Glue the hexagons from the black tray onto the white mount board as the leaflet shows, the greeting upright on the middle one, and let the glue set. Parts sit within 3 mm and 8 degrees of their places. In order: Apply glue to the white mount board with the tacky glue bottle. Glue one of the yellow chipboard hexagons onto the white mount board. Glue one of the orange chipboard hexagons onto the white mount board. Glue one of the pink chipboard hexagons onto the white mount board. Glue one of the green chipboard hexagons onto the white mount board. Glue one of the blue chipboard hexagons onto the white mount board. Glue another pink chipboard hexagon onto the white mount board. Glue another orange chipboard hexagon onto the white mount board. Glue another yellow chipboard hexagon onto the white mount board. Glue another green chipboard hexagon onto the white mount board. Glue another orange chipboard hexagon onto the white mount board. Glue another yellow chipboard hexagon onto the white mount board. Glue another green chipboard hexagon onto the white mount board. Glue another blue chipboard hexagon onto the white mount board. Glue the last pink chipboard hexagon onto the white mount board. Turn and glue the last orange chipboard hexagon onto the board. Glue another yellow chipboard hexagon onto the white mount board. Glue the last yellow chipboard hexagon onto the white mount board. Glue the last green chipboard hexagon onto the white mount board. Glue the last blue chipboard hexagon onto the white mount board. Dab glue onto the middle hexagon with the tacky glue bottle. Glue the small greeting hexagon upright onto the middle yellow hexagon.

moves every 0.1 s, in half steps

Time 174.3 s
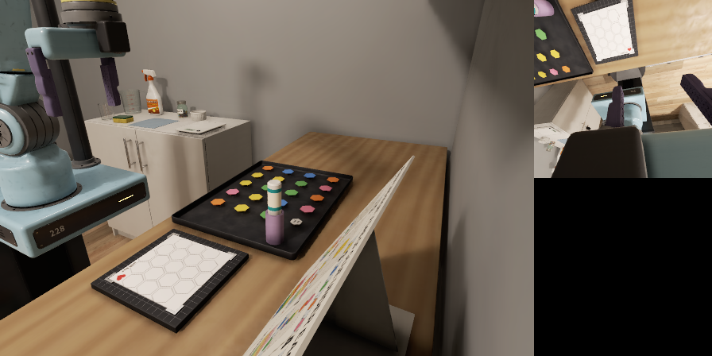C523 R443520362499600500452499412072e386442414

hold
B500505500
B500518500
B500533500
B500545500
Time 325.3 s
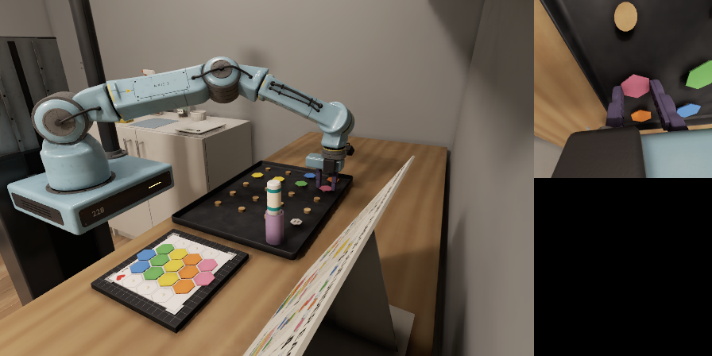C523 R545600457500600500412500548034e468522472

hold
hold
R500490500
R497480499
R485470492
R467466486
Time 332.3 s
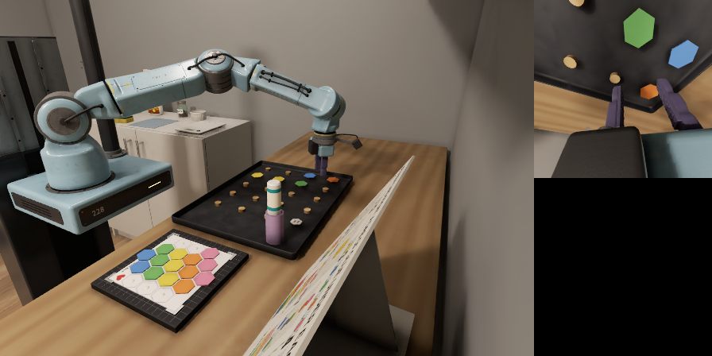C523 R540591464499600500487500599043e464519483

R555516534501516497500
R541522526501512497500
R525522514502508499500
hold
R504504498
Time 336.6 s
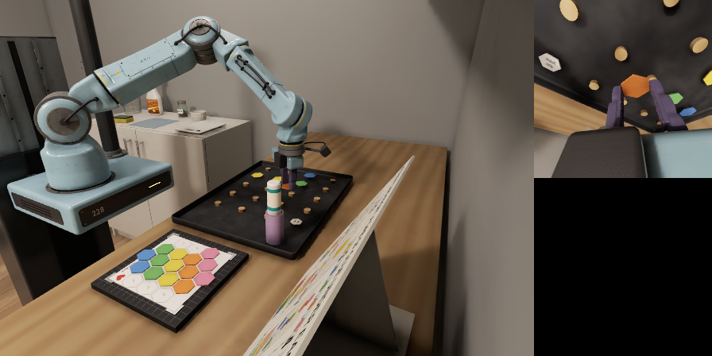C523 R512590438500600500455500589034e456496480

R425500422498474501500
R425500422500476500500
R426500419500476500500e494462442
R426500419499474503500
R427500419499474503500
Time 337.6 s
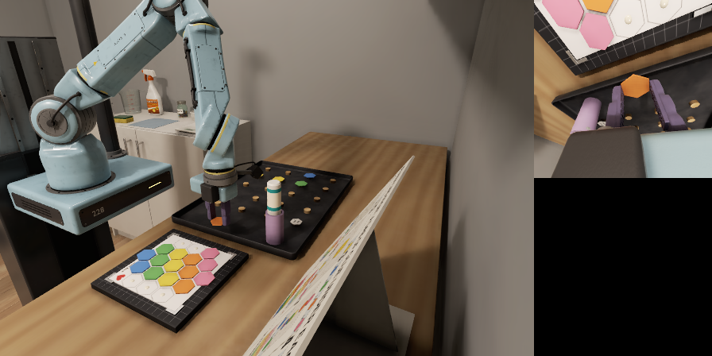C523 R472591395500600500419500558034e451476443

R448516437500480500500
R465520455500484500500
R479520473498490501500
R492512489
hold
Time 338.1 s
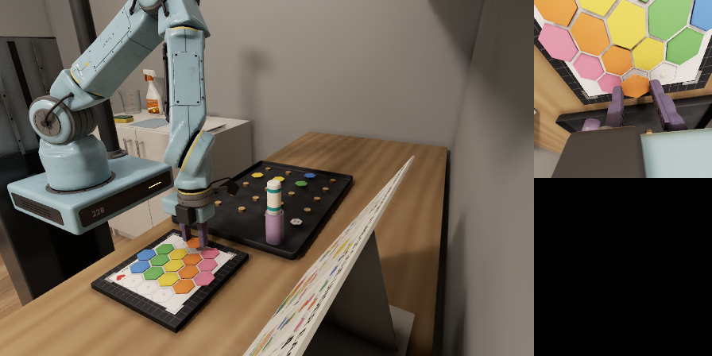C523 R464595384500600500412500548034e450477430

R500500500
hold
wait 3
R501510502500498500500
R499518503
R498518501
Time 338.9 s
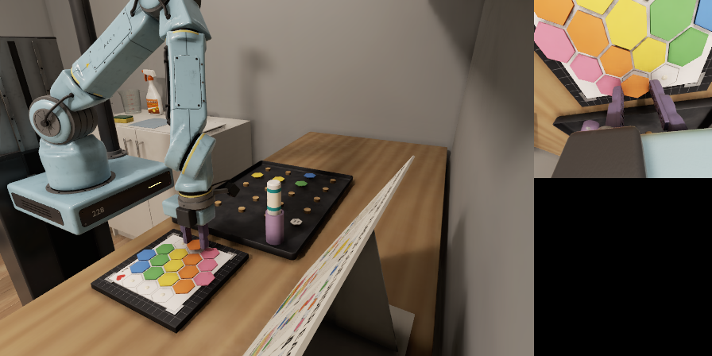C523 R464597384500600500412500547034e451478429

R500510500
hold
R500502500
hold
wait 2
R500500500500500500504
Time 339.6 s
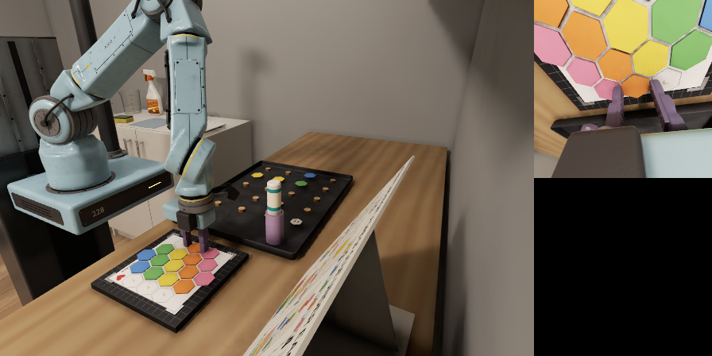C523 R463599384500600500412500547034e452479428

hold
hold
hold
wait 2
R500492500
R502484504500500500505
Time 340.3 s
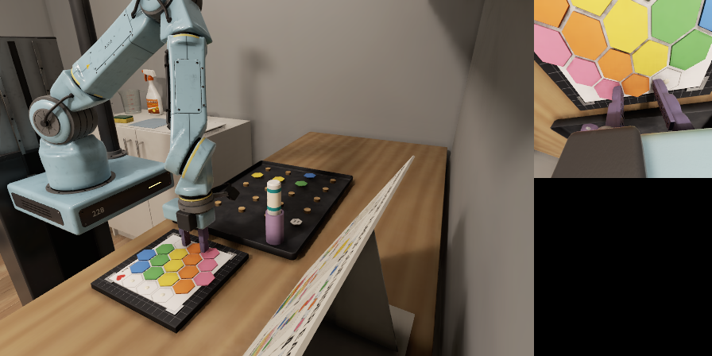C523 R463598384500600499412500547038e451478428

R509472518
R519466535
R533470562
R543480586
R550488598e502500589
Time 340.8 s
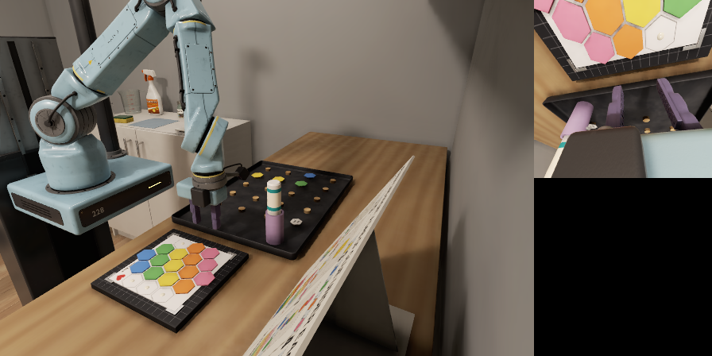C523 R470591397500600499412500547043e450474442

R550496598502500499500e503508587
R552500597e503512582
R551502600e499514580
R552500602
R551500600
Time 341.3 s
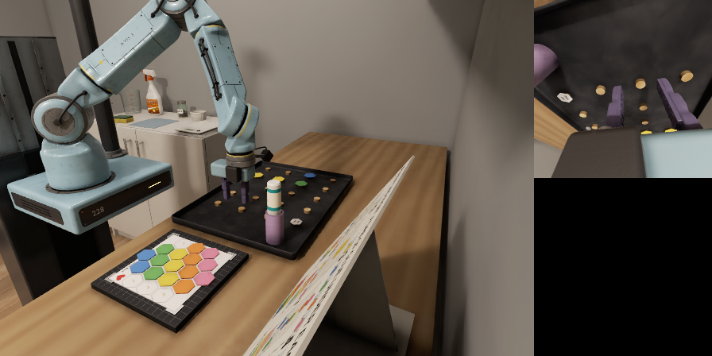C523 R484590424500600500412500548043e449477465

R553500599
R552500597
R551500600
R551500600
R550502598
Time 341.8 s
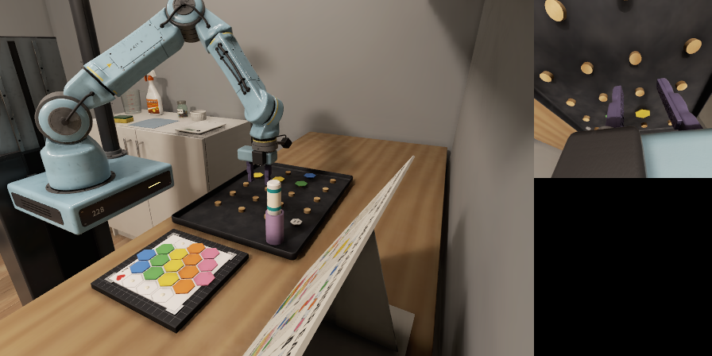C523 R498590451500600499412501548043e447483484

R549502596501500502500
R546508591
R542516579
R532522560
R521522539
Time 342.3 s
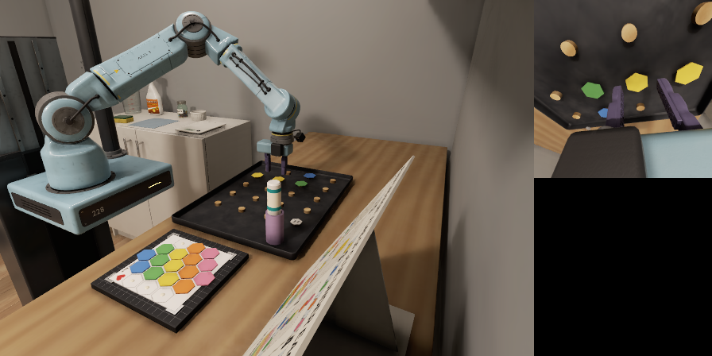C523 R509593473499600499412500548043e447494495

R509516518
hold
hold
hold
hold
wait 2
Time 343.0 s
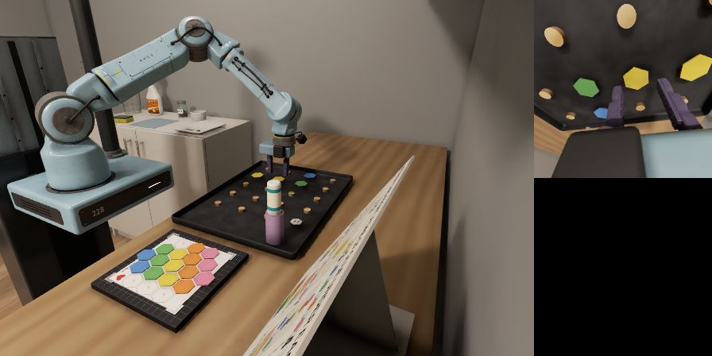C523 R511595475500600500412500548043e448496496

R500512500
R502524499
R502522499
R500512500
R498506501
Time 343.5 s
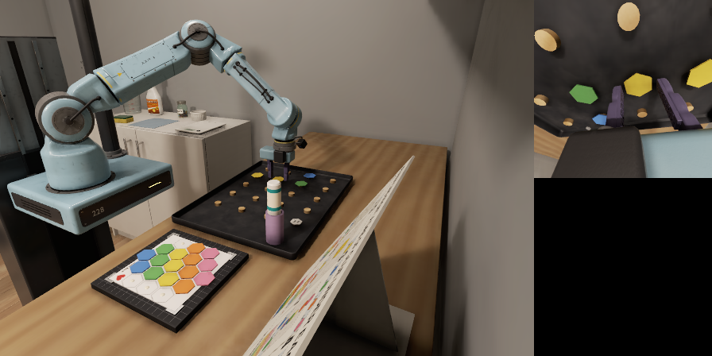C523 R511599475500600500412500548043e449498496

R496504502
hold
hold
R500500500502500499489
hold
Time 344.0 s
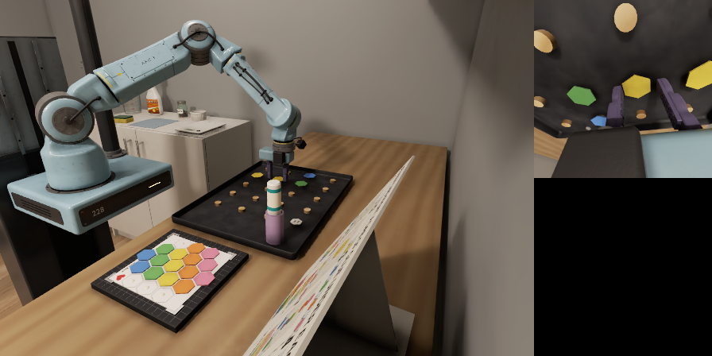C523 R510600476500600500412500548041e449498496

R500500500500500500500
hold
hold
R500500500500500500497
hold
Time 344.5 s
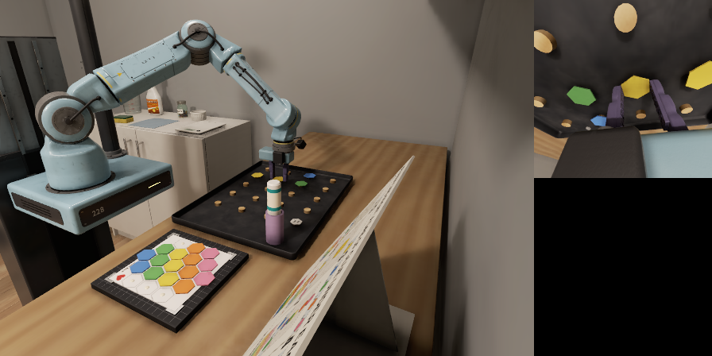C523 R510600476500600500412500548034e449498496

hold
R500490500e494498506
R498478496
R490468485
R480464467
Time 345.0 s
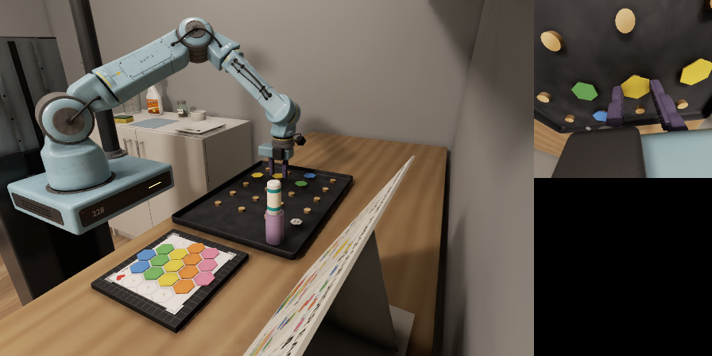C523 R510597475500600500412500548034e447495496

R464468440
R450476418
R441486407
R440496405
R440500405
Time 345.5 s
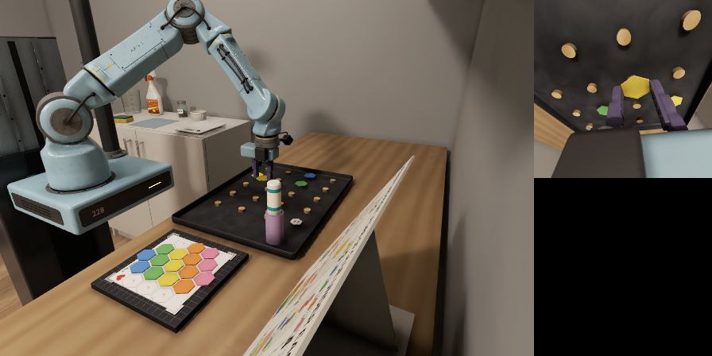C523 R498590456500600500412500548034e446483485

R440500405
R440500405
R440500405e506476438
R440500405
R439500403
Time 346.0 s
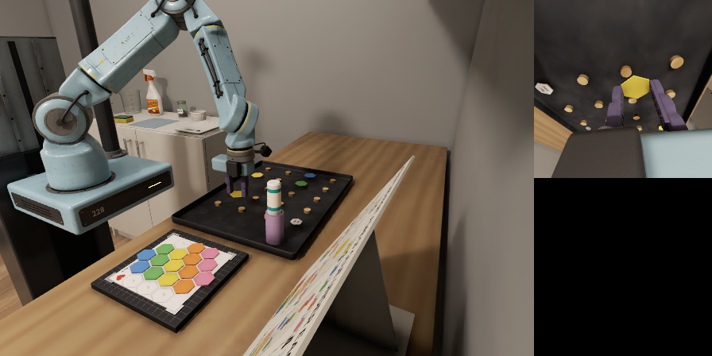C523 R480590428500600501412500547034e447475467

R439500403
R440500408
R441500409
R440502405497502499500
R445508409
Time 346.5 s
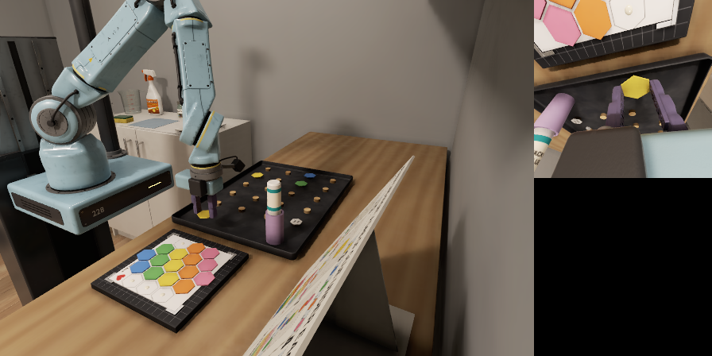C523 R465590405500600501412500547034e447471444

R450514422
R462522441
R477522465
R492514484
R497506495
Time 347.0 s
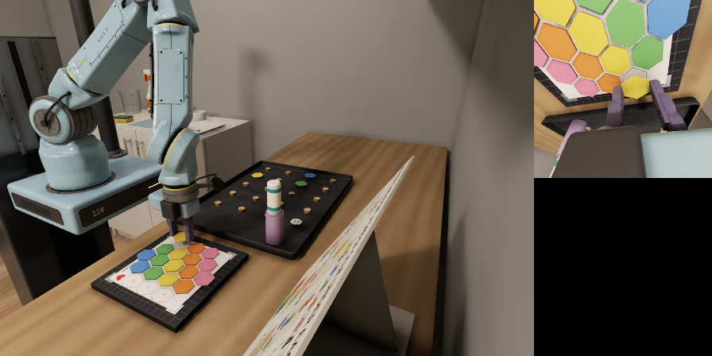C523 R455595389500600500412500548034e447473429

hold
hold
hold
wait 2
R501510502500498500500
R501516502
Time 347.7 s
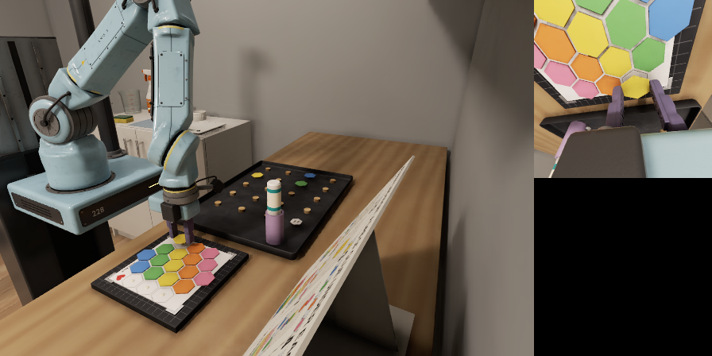C523 R455596389500600500412500548034e447473428

R500516500
R500510500
hold
R500502500
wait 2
R500500500500498500504
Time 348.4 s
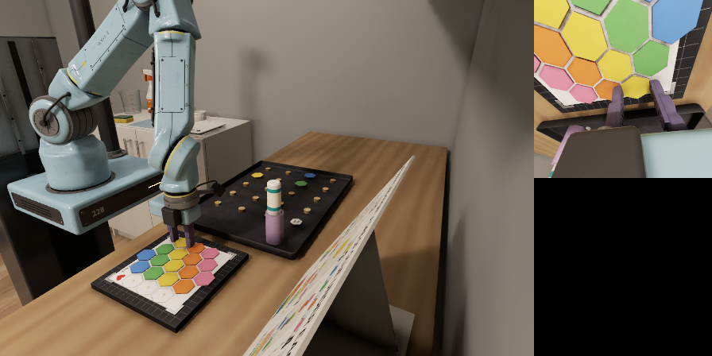C523 R455599389500600500412500547034e448475426

hold
hold
hold
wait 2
R500492500
R500484504500500500505
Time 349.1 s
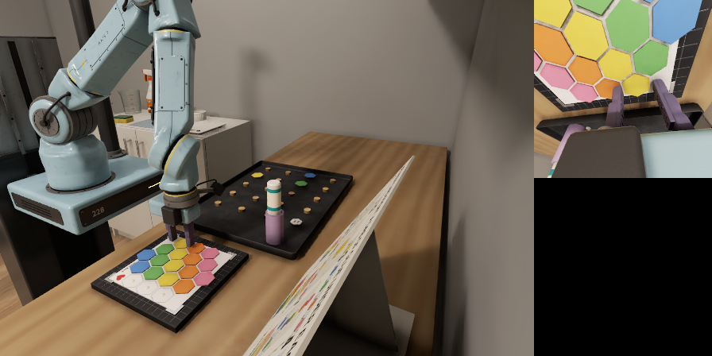C523 R455597389500600500412500547038e448474427

R506472520
R515466537
R528470565
R536478589
R539490604
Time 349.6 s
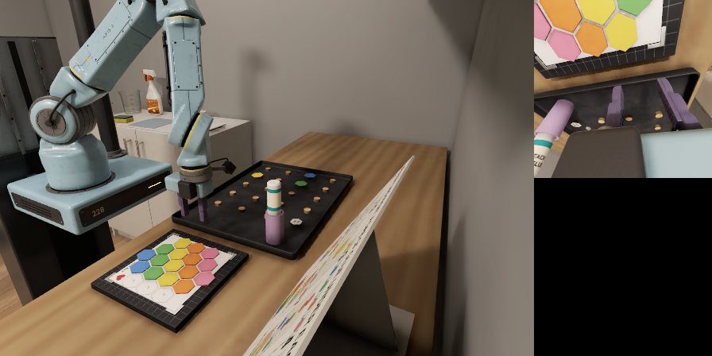C523 R462590405500600500412500547043e445469442

R543496606e500504598
R543500606
R541500603501502502500
R542500605
R541500603
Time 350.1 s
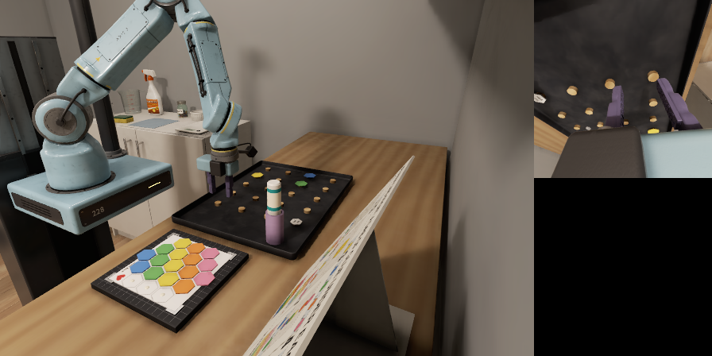C523 R472590430499600500412500548043e444471467

R542500605
R541500603
R542500605
R543500606
R543502606
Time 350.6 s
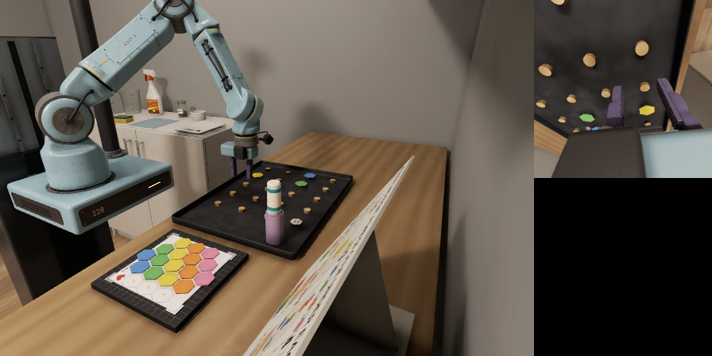C523 R483590459499600500412500548043e439477488

R540504601e482532564
R537508596e488536558
R534514586502500499500e494538548
R526522561
R516524539
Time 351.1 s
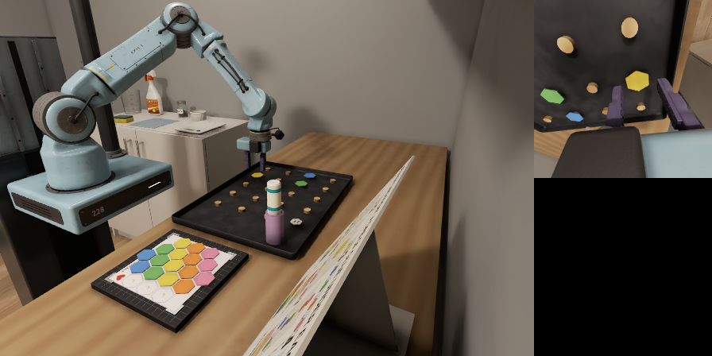C523 R493594483500600500412500548043e436486503

R508514519
R501506506
hold
hold
hold
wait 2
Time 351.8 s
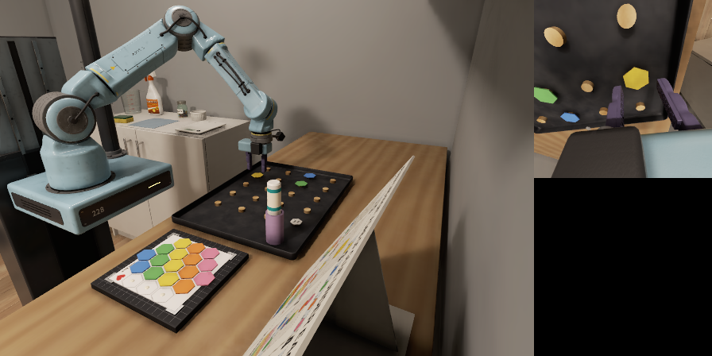C523 R494595485500600500412500548043e437488504

R500512500
R500524500
R502522499
R502512499
R498506501
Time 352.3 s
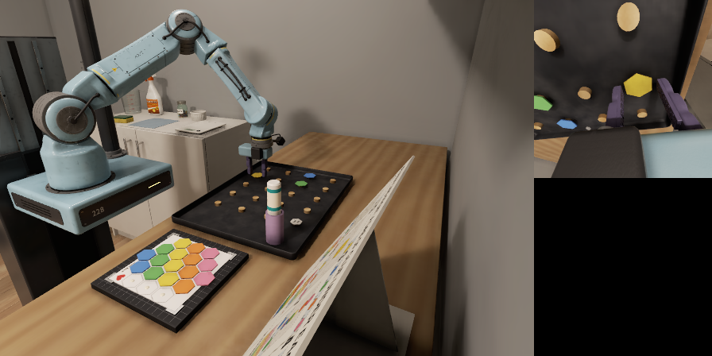C523 R494599485500600500412500548043e438491504

R496504502
hold
hold
R500500500500500500489
hold
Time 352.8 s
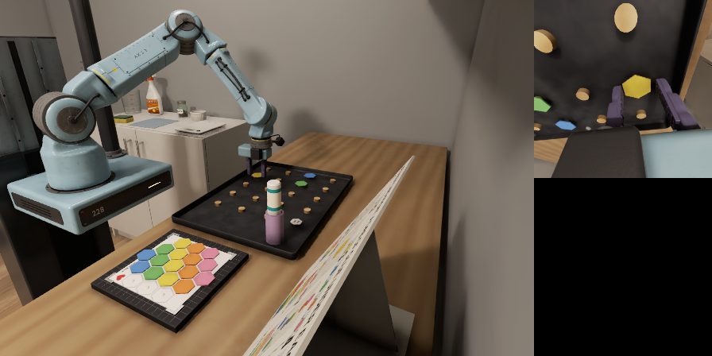C523 R493600485500600500412500548042e438491504

hold
hold
hold
R500500500500500500497
hold
hold
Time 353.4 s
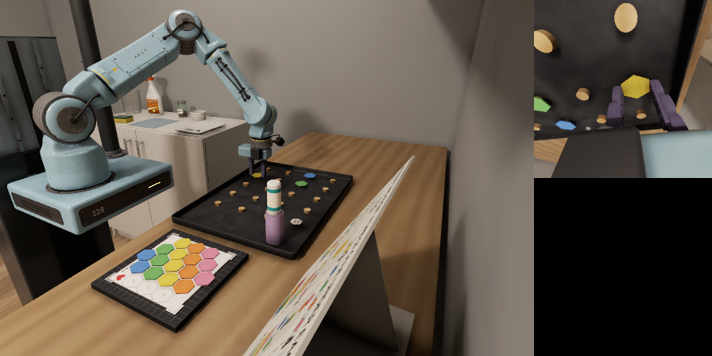C523 R493600485500600500412500548034e438491504

R500490500
R499478498
R493468483
R489466463
R482468432
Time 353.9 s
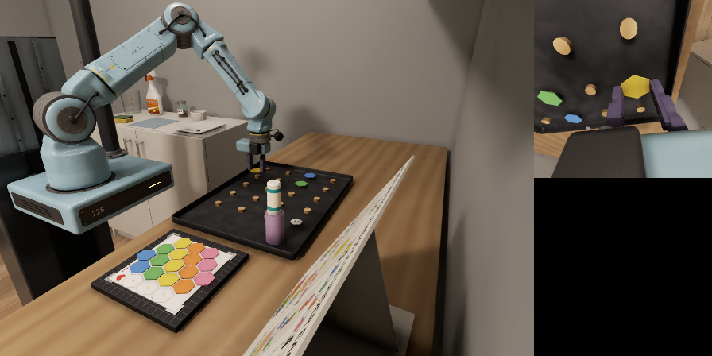C523 R492594481500600500412500548034e436486502

R475476407
R472486395
R471496393
R470500392
R471500391
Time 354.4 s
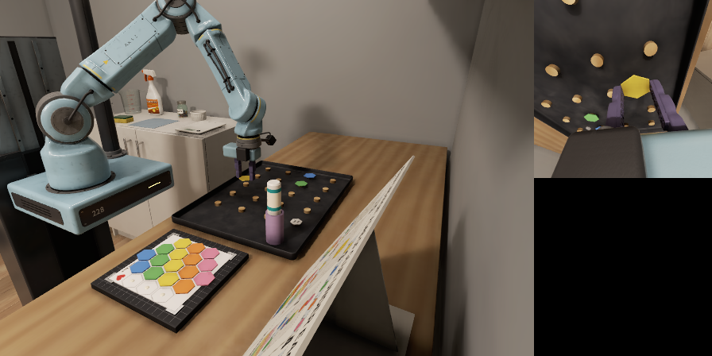C523 R485590454500600500412500548034e441477484

R471500391e522486431
R470500392
R470500392
R471500393
R471500393
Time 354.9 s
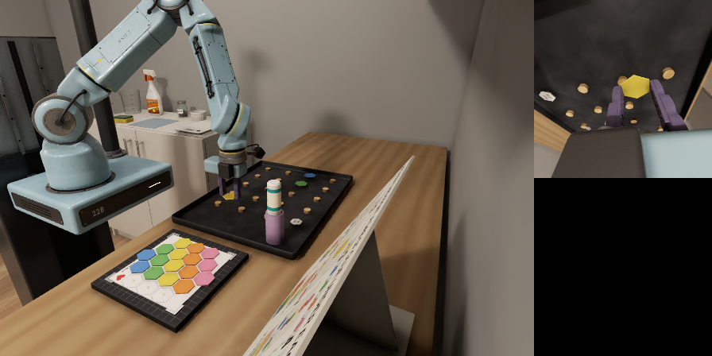C523 R476590425500600501412499548034e447473463

R471500393
R471500393497500499500
R470498392
R471498393
R471500391
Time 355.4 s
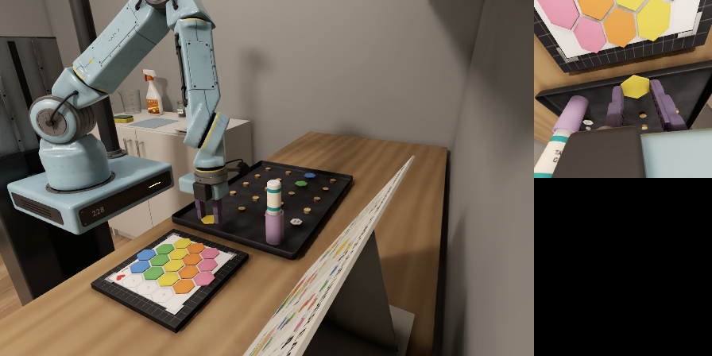C523 R468590396500600500412500547034e449473441

R471502393
R471500393
R470500392
R472504395
R472510400e501530429
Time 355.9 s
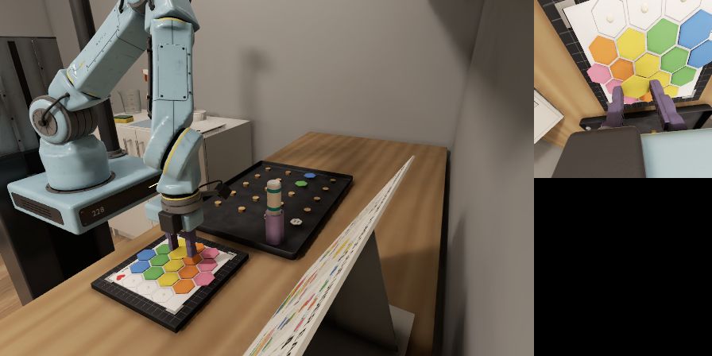C523 R461590369500600500412500547034e448477419

R475516411
R481520435
R486524457
R495516482
R500506496
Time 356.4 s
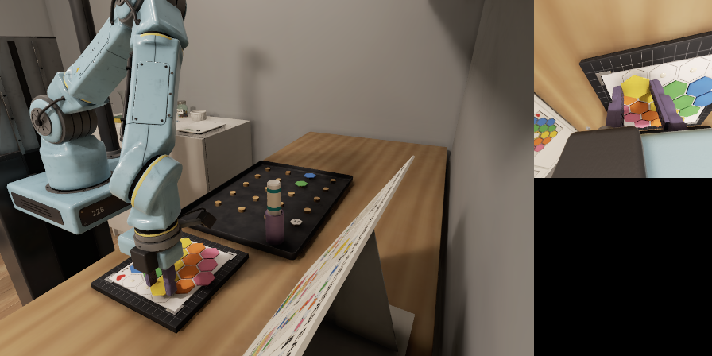C523 R456596351500600500412500547034e449484406

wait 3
R500500500
hold
hold
R500510500
R498518501500498500500
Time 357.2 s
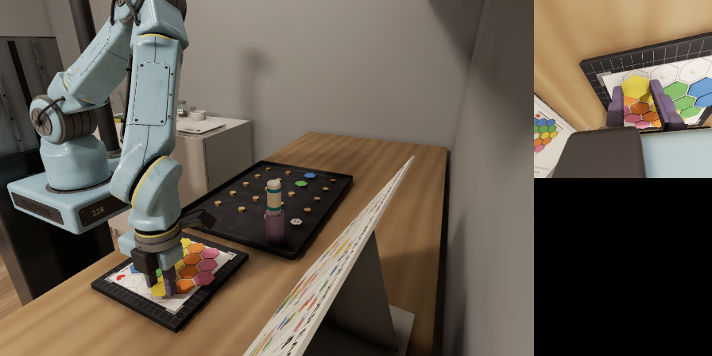C523 R456596351500600500412500548034e449485406

R498518501
R498512501
hold
hold
hold
R500500500500500500504
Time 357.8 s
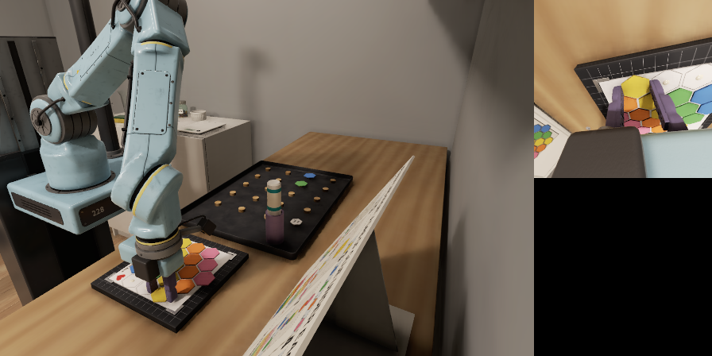C523 R456599351500600500412500547034e449486405

hold
hold
hold
hold
hold
R500494500
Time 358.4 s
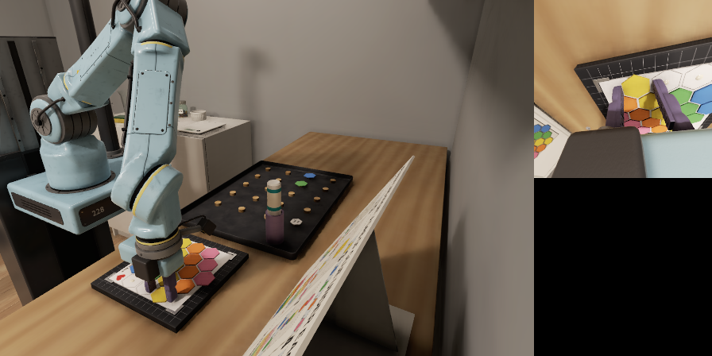C523 R456599351500600500412500547038e449486405

R502484504500500500505
R507472517
R514466535
R525468564
R533476587
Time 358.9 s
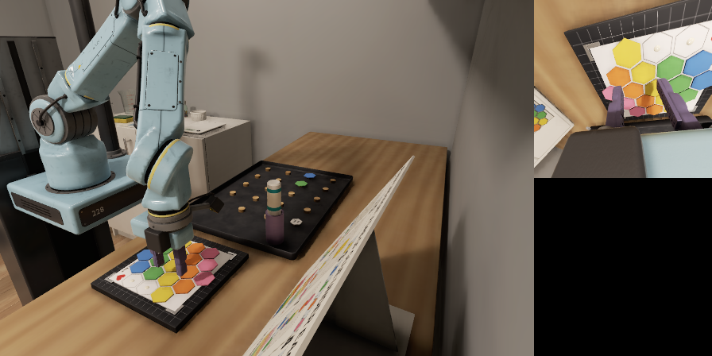C523 R459592359500600500412500547043e449480413

R541486598
R545494601
R546498600
R546500600
R550500598
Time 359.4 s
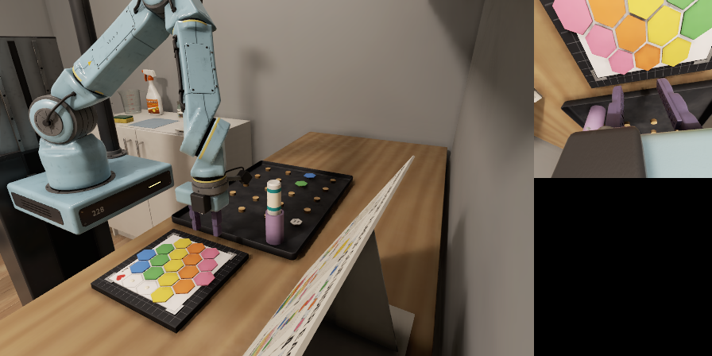C523 R472590389500600500412500547043e451476435

R552500597e508506584
R553500596e507510582
R553502596e505512579
R557502594e504514575
R559500593e502518572
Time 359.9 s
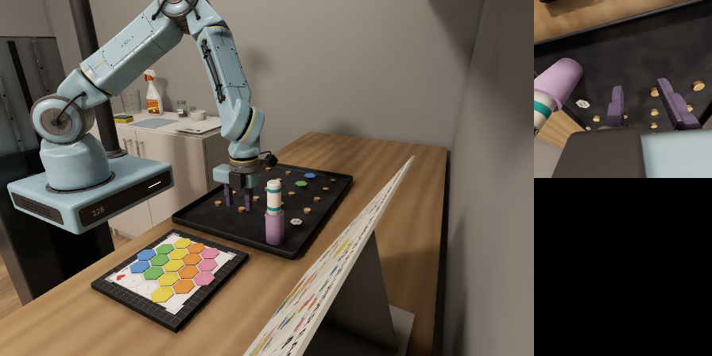C523 R487590415500600499412500547043e452479457

R559498591502500499500e500520568
R559500591
R564500591
R565500588
R567500587
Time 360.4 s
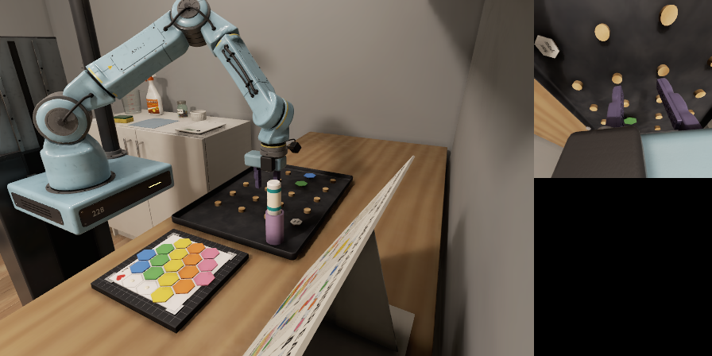C523 R504590439500600500412500547043e453485474

R568502586
R570502585
R570504581500500500500
R567508575
R562514566
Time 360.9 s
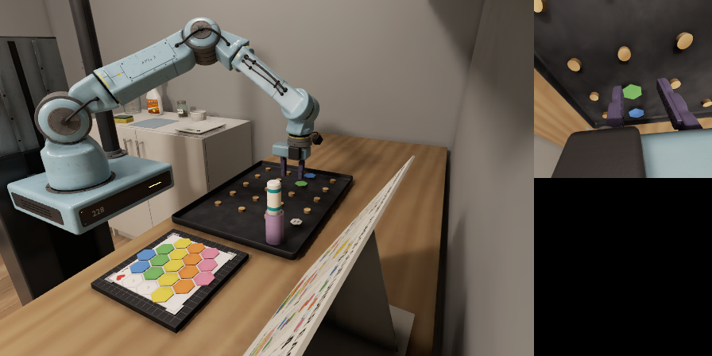C523 R521591459500600499412500547043e455498485

R547520550502500499500
R529524530
R514516513
R504506503
hold
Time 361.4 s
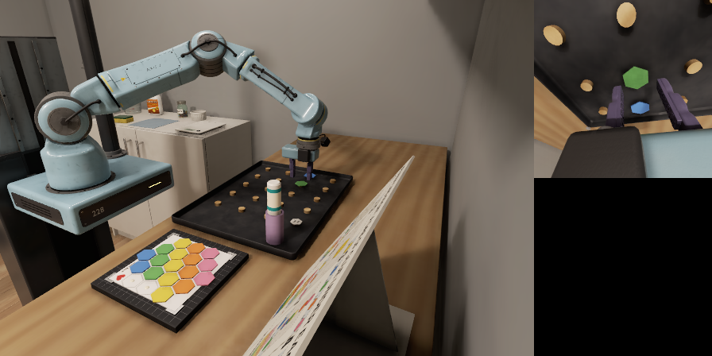C523 R528595466500600500412500547043e458506486

hold
R500502500
hold
hold
hold
R502512499
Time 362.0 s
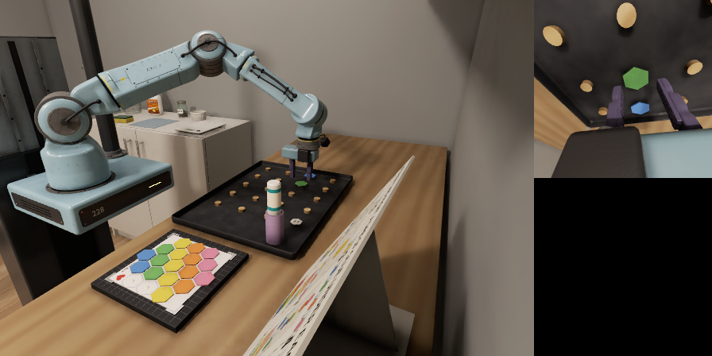C523 R528596466500600500412500547043e458506486

R502524499
R500524500
R500514500
R498506501
R498502501
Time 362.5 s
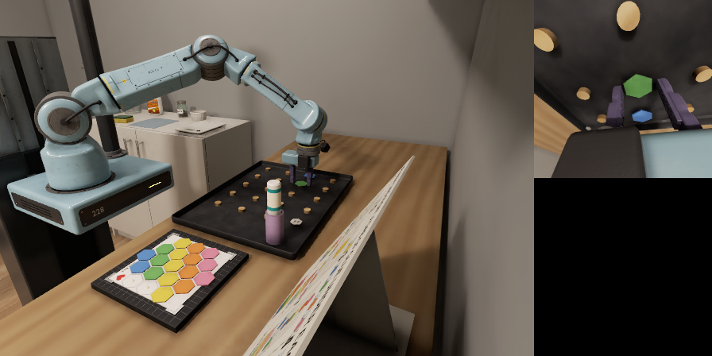C523 R528600466500600500412500547043e459508486

R496500502
hold
R500500500500500500489
hold
hold
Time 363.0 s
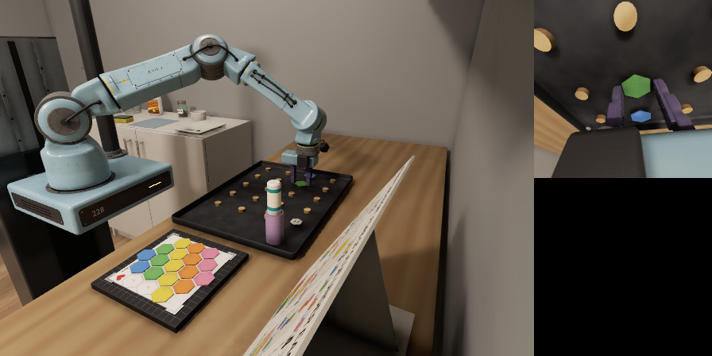C523 R528600466500600500412500547034e459508486

hold
hold
R500500500500500500497
hold
hold
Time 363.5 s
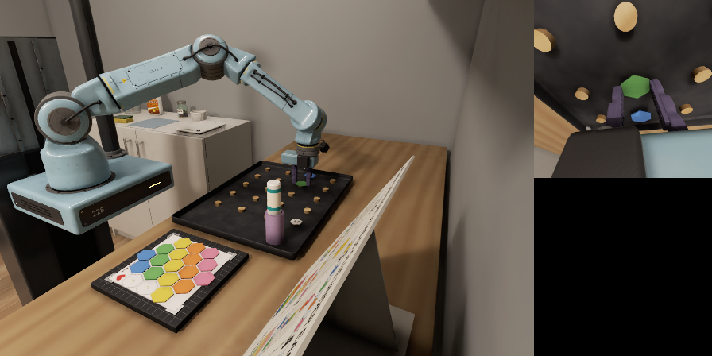C523 R528600466500600500412500547034e459508486

R500490500
R499480498
R489468488e490476503
R474464473
R455466449
